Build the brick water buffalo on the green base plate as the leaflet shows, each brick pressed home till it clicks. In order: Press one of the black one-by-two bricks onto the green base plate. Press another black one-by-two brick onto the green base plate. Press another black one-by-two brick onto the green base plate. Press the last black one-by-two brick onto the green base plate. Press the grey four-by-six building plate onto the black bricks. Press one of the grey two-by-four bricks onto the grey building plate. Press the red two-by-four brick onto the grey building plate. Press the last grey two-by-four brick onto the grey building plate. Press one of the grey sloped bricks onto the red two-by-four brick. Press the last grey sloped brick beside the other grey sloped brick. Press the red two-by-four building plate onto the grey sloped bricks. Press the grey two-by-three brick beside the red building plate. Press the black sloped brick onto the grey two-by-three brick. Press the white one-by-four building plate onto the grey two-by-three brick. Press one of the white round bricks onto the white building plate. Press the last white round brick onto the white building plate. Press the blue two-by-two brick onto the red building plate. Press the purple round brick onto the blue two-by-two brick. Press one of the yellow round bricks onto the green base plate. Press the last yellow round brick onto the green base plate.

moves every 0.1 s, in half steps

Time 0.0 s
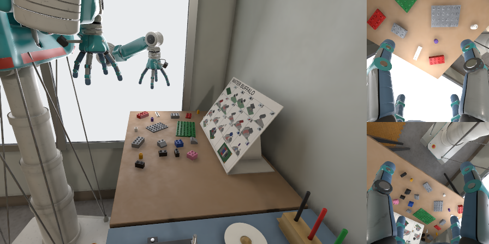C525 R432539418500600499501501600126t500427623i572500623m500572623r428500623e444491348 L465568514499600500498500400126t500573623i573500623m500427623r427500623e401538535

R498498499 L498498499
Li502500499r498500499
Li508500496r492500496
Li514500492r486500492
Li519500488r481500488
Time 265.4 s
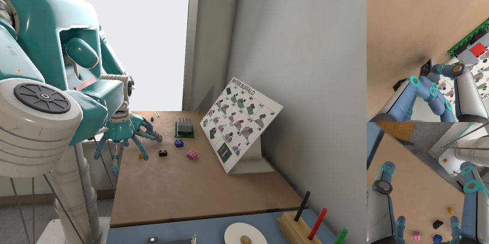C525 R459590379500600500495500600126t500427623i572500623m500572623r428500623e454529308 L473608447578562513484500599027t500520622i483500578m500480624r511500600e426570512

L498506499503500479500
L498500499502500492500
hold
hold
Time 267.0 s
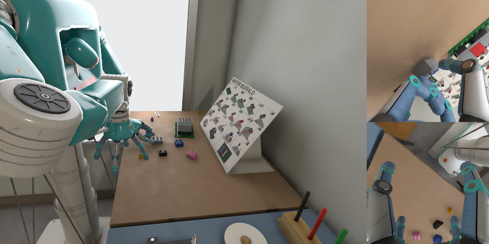C525 R459590379500600500495500600126t500427623i572500623m500572623r428500623e454529308 L473611447583554514484499599048t500533620i483500578m500472623r511500600e425571511

Lt500501502m500495500
Lt500497503
hold
Lm500501500
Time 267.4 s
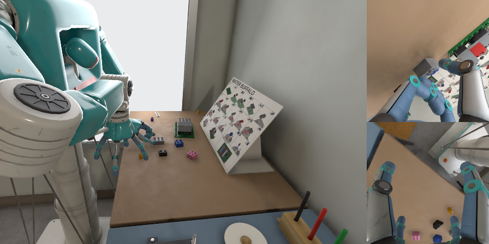C525 R459590379500600500495500600126t500427623i572500623m500572623r428500623e454529308 L473611447583554514484499599051t500532623i483500578m500468623r511500600e425571511

hold
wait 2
L488486498498500508500
L479476497497500517500
L488474500495500525500
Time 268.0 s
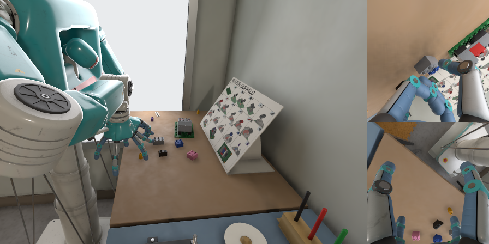C525 R459590379500600500495500600126t500427623i572500623m500572623r428500623e454529308 L470609447580559513484499599050t500532623i483500578m500469623r511500600e424571512

L505478503494498531500
L514480503494498536500e521488503
L514482503494500536500
L514484503494500536500
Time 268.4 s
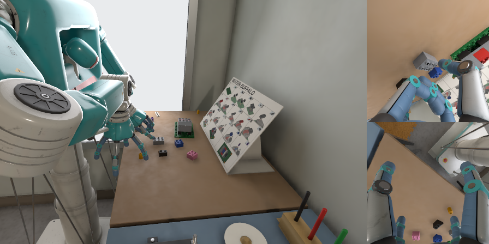C525 R459590379500600500495500600126t500427623i572500623m500572623r428500623e454529308 L472606447562578511483500599050t500532623i483500578m500469623r511500600e428569513

L514484503494498536500
L512484502494498536500
L512486502494500536500
L514486503494500536500
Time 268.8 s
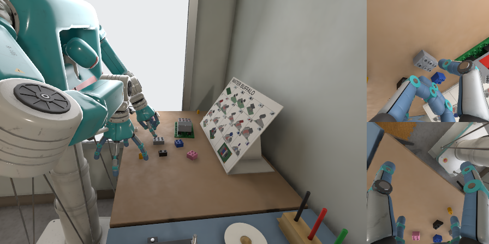C525 R459590379500600500495500600126t500427623i572500623m500572623r428500623e454529308 L475603448539592507483499598050t500532623i483500578m500469623r511500600e432567512

L514486503492498535500
L517484503492498535500
L517486503492498535500
L512500502493500533500
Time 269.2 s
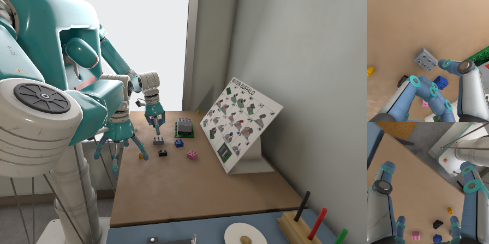C525 R459590379500600500495500600126t500427623i572500623m500572623r428500623e454529308 L477601448516599503482500598050t500532623i483500578m500469623r511500600e437565508

L510512503494500527500
L503510502497500514500
hold
L498498499500500500500
hold
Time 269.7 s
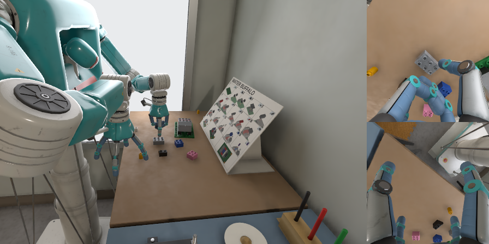C525 R459590379500600500495500600126t500427623i572500623m500572623r428500623e454529308 L479603449500600500481500598050t500532623i483500578m500469623r511500600e438564507

Lt500499500i510500524m500501500r487500514
Lt500492498i559500550m500511497r435500528
Lt500497500i613500528m500502500r395500505
Lt500490497i603500510m500513496r412500493
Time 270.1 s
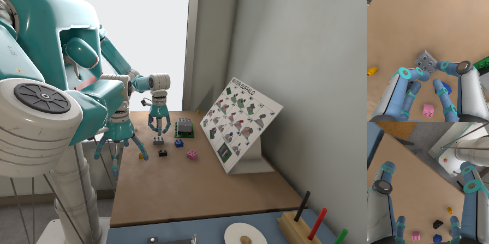C525 R459590379500600500495500600126t500427623i572500623m500572623r428500623e454529308 L479603449500600500481500598039t500527622i528500627m500474622r459500629e438564507

Lt500502501m500497501r447500481
Li523500486
Li510500492r492500494
hold
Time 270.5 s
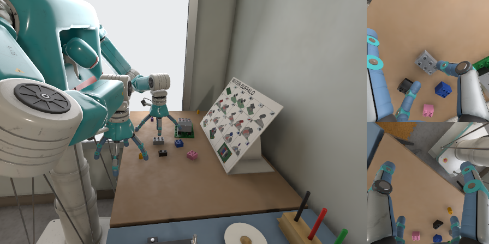C525 R459590379500600500495500600126t500427623i572500623m500572623r428500623e454529308 L479603449500600500481500598041t500528623i592500612m500474623r407500611e438564507

hold
hold
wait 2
L499498502
hold
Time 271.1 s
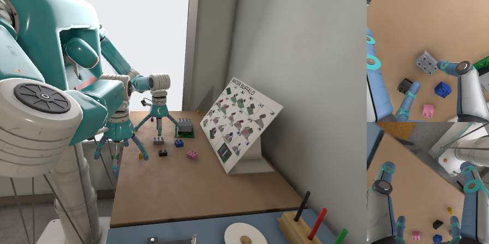C525 R459590379500600500495500600126t500427623i572500623m500572623r428500623e454529308 L479603449500600500481500598044t500529623i596500608m500472623r404500609e438564507

hold
hold
L498518499
L497538498502500501500
L497542498
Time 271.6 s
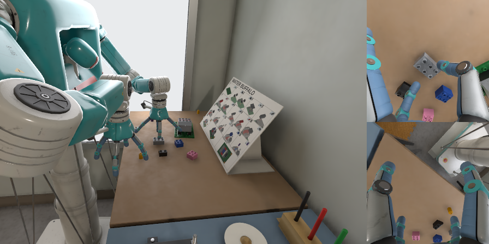C525 R459590379500600500495500600126t500427623i572500623m500572623r428500623e454529308 L479607449500600500481500598044t500529623i596500608m500472623r404500609e437565507

L498536499
L497526501
L499516502
L500506500
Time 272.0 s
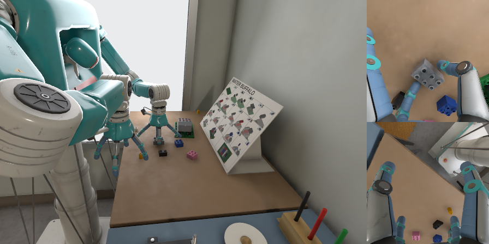C525 R459590379500600500495500600126t500427623i572500623m500572623r428500623e454529308 L478614449499600500481500598044t500529623i596500608m500472623r404500609e436566506

hold
hold
hold
Lt500495500m500504500
hold
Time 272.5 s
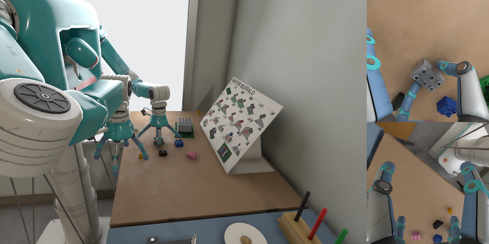C525 R459590379500600500495500600126t500427623i572500623m500572623r428500623e454529308 L478614449499600500481500598040t500526623i596500608m500473623r404500609e436566506

Lt500495500m500505500
Lt500495500m500505500
Lt500495500m500505500
Lt500495500m500505500
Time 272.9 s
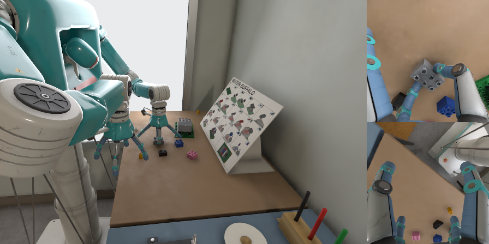C525 R459590379500600500495500600126t500427623i572500623m500572623r428500623e454529308 L478614449499600500481500598030t500521623i596500608m500478623r404500609e436566506

Lt500499500m500501500
Lt500488494i498500502m500518492r501500501
Lt500476485i496500503m500533478r504500503
Lt500469478i495500504m500541466r505500505
L497486501500502500500t500471479i495500504r505500504
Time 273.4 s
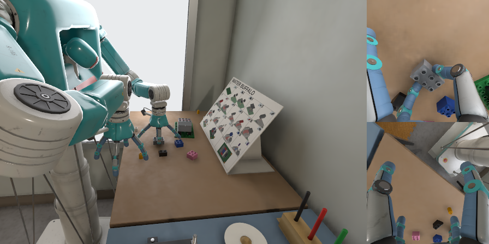C525 R459590379500600500495500600126t500427623i572500623m500572623r428500623e454529308 L478614449499600500481500598025t500518622i593500611m500480623r407500611e436566506

L499464502500504500500i495500504r505500504
L503442504500516500500i495500504r505500504
L507426508500534500500i494500504r506500504
L513428521500548500500i494500504r506500504e552450543
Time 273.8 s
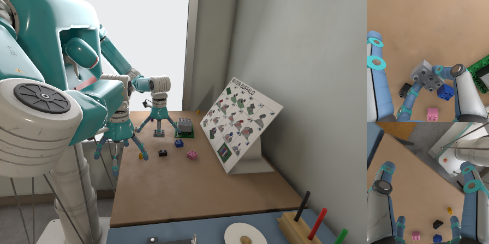C525 R459590379500600500495500600126t500427623i572500623m500572623r428500623e454529308 L479603450500600500495500600025t500518622i587500615m500480622r413500616e440562509

L522442535500556500500i494500503e561428564
L529462546500558500500i494500503r504500503e547434560
L533476548500558500500i494500503m500541466
L533486548500558500500
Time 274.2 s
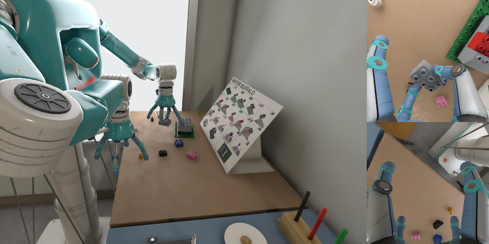C525 R459590379500600500495500600126t500427623i572500623m500572623r428500623e454529308 L485594459500600500537500593025t500518622i580500619m500480622r417500619e450549521

L535488549500558500500t500472481i496500502r498500499
L532488550500556500500
L532488550500556500500
L533488548500558500500
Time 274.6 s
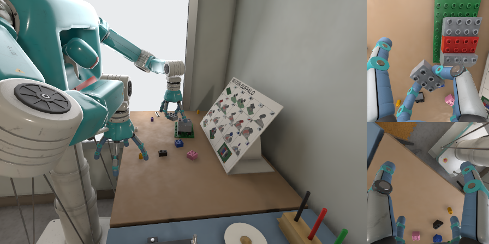C525 R459590379500600500495500600126t500427623i572500623m500572623r428500623e454529308 L493592470500600500572500569025t500518622i577500621m500480622r417500619e452541529

L535486549500558500500
L535486552501558498500
L537486557501558498500
L537494557500554500500
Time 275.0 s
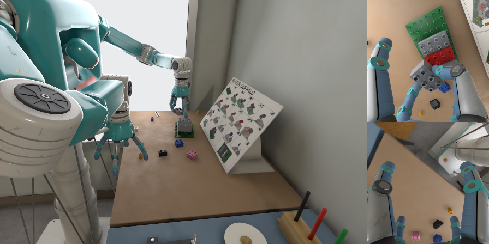C525 R459590379500600500495500600126t500427623i572500623m500572623r428500623e454529308 L501590481500600501595500532025t500518622i576500621m500480622r416500618e453534535

L534506551500546500500
L525518537498536499500
L513528518501524498500
L502526505501512498500
